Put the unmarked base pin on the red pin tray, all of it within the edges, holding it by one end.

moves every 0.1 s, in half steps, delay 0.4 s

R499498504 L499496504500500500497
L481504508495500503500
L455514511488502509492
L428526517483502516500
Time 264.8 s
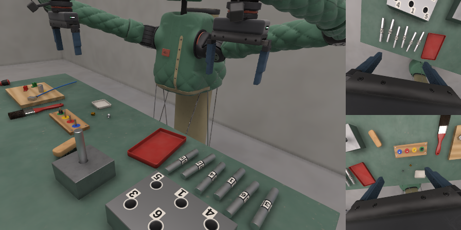C526 R409537447500600500420500560110e351497559 L538534375500600500420500560110e643504442

L410534521477502519495
L400538521474504522500e477516478
L398538521474504524494e475514477
L398540519472504524500e471506478
L399538517472504524494e469500478
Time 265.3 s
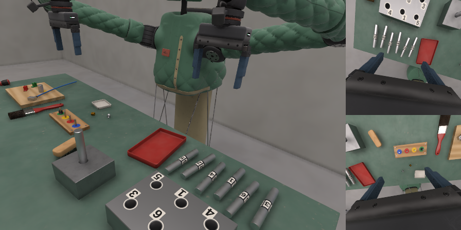C526 R409537448500600500420500560110e351497560 L526539377492599490420499561097e642505441

L397540517471504527500e462500475
L397538516471504527493
L399538513471504527500
L404538510470504525493
L407536505470504525500e444508465
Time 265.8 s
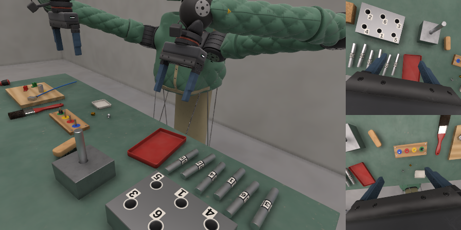C526 R409537448500600500420500560110e351497559 L499551382471590467423499563085e637507436

L413534502471504527494e442512465
L420532496469504527500
L423532494468504525500
L432530490472504524500
R500496502 L444524485474504524500
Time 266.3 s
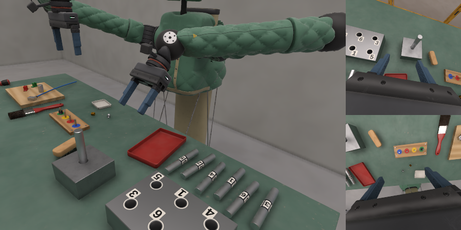C526 R409537447500600500420500560110e351497559 L472562384451569446425499566065e625508429

L460518484477504519500
R501496504 L475512487484502513500e470532484
L488502492491500508500
L496498499495500503500
hold
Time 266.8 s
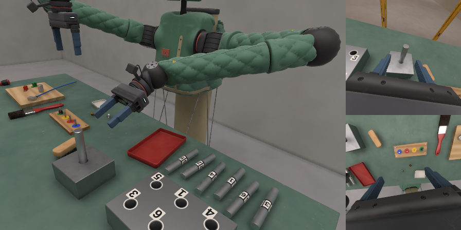C526 R409537447500600500420500560110e351497559 L454571380437541435428500569065e613518421

hold
hold
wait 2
L501492504
hold
hold
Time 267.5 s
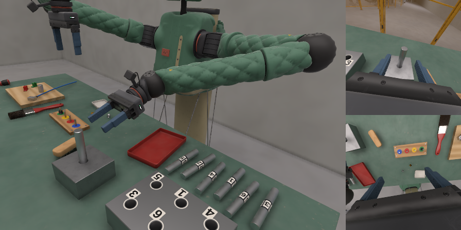C526 R409537447500600500420500560110e351497559 L451572378434534433428500570065e610522419

hold
L485504487
L470512472500500500489
L462516465e445506481
L462516465500500500480e447504482
L472510473e458506486
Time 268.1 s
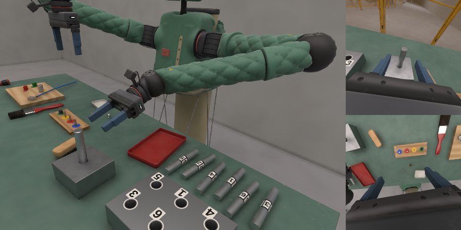C526 R409537447500600500420500560110e351497559 L452572379435534433428500570065e610522419

L483506485
L493498495
hold
L500496502500500500460
L498498502500500500460
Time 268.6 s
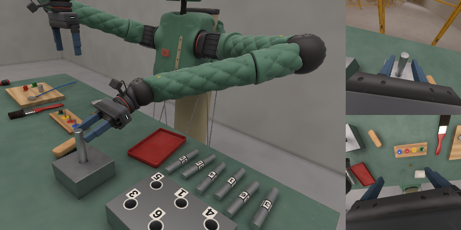C526 R409537447500600500420500560110e351497559 L443577369435534433428500570045e601523416

L498498502500500500476
hold
hold
hold
hold
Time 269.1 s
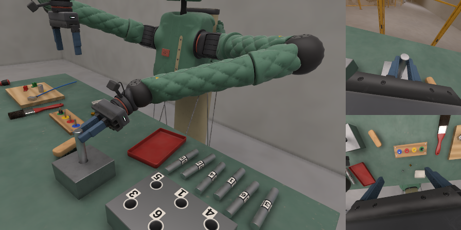C526 R409537448500600500420500560110e351497559 L442577368434534433428500570021e600523416

hold
L501484504
L501470504
L498450502e490478500
L499440504e492470502
L501434506504500497500e491460504
L505438505509500492500
L512452510517498484500
L520470516525496481500
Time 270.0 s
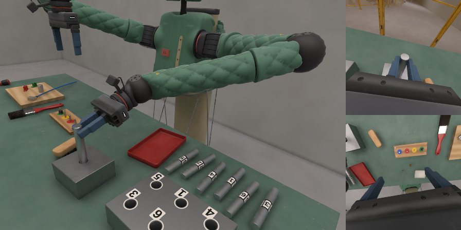C526 R409537447500600500420500560110e351497559 L442572368434534433428500570021e600521416

L527482521528496478500
L531492522528496478500e486448511
L536500523528494478500e488454511
L538506525528494478500e487468507
L539512529530496477500e488480502
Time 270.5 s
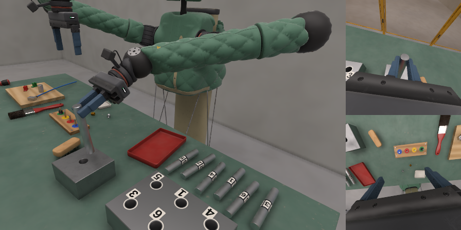C526 R409537447500600500420500560110e351497559 L444559370440549437427499569021e601506419

L541516530530496477500e488486501
L541518530528496478500e487492499
L543522532528496478500e485498497
L543526532528496478500e485502495
L543530532530496477500e480506492
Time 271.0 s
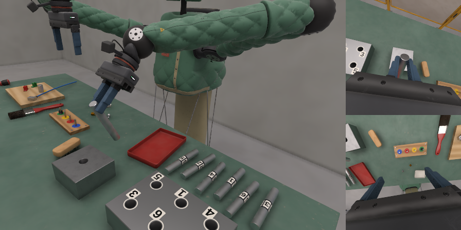C526 R409537447500600500420500560110e351497559 L454560376455575452424496565021e602495423

L543532530530496477500e480510490
L543534530528496476500e485528485
L543538532528496476500e486542481
L543542532530496477500
L541544530528496478500
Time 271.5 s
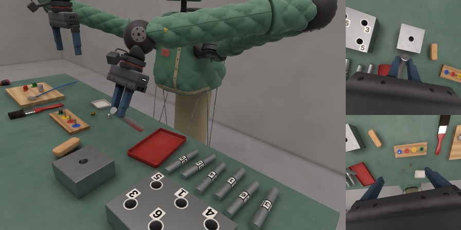C526 R409537447500600500420500560110e351497559 L466567384474593474421495561021e603494424

L539548529528496476500
L537554529528496476500
L532556526528496478500e461524482
L527558521526496480500e459524482
L520554516523496483500e455526481
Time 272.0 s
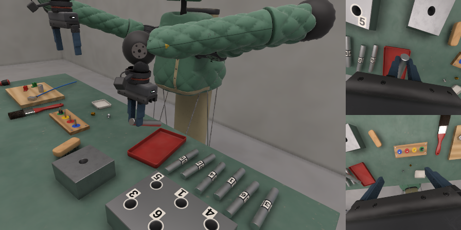C526 R409537447500600500420500560110e351497559 L478578392494600499418496557021e602500422

L513544514518496486500e457528482
L508530509510498490500e468534484
L503514505505500495500e479530488
hold
hold
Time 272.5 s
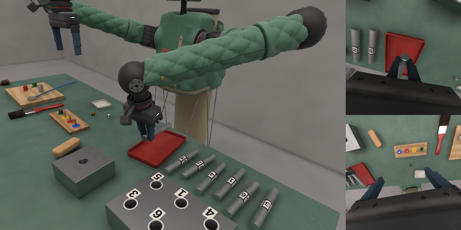C526 R409537447500600500420500560110e351497559 L486595398514596524415499553021e596506418

hold
hold
hold
hold
L498496502
hold
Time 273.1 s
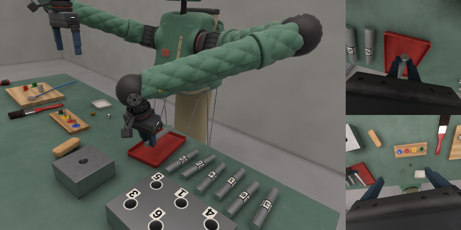C526 R409537448500600500420500560110e351497559 L487599399518594529415500553021e594510417

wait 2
L501512504
L499530504502498498500
L499536504
L498530502
L500522502
L500510502
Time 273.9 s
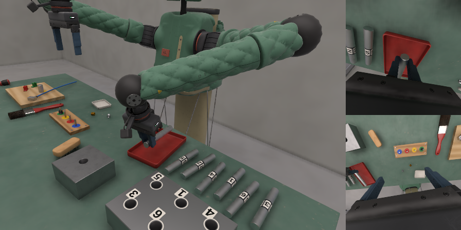C526 R409537448500600500420500560110e351497559 L486601399518594529415500553021e594511416

L501500504
hold
hold
hold
L500498502500500500524
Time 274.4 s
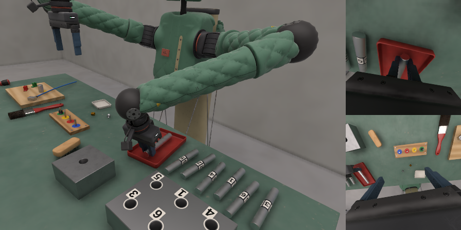C526 R409537447500600500420500560110e351497559 L486609399518594530415500552021e592514415

Le481500496
hold
hold
L500496502
hold
L500484502
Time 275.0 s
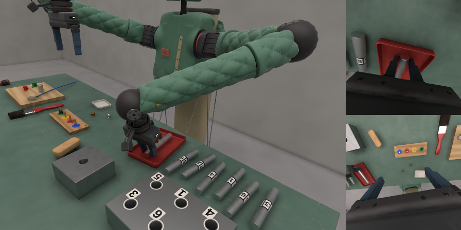C526 R409537447500600500420500560110e351497559 L486609399518594530415500552040e591514415

L500466502
L498440500498500500540
L495416497498500500540e493474504
L492404493500500500540e487466505
L490404490502500500537e482470504
L489412486e478478501
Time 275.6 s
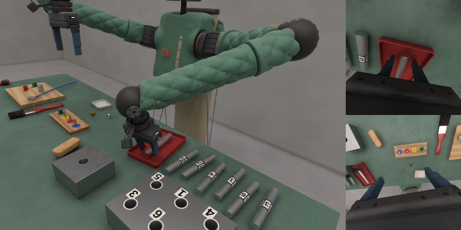C526 R409537447500600500420500560110e351497559 L486606399518594530415500552045e592513416

L491434488e477484499
L494458493e479490498
L498478498
hold
hold
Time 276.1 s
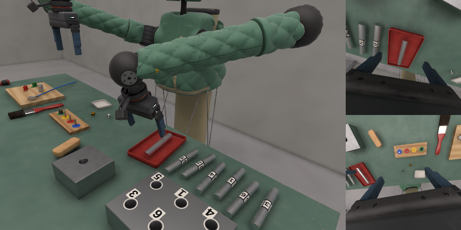C526 R409537448500600500420500560110e351497559 L484583396518594530415500552110e593504418

hold
hold
hold
hold
hold
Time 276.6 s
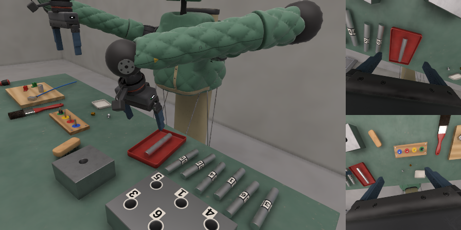C526 R409537447500600500420500560110e351497559 L484577394518594530415500552110e592502418

hold
hold
hold
hold
hold
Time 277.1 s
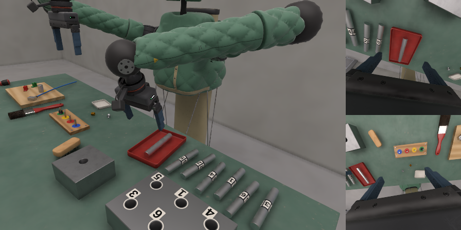C526 R409537447500600500420500560110e351497559 L484577394518594530415500552110e592502418

done
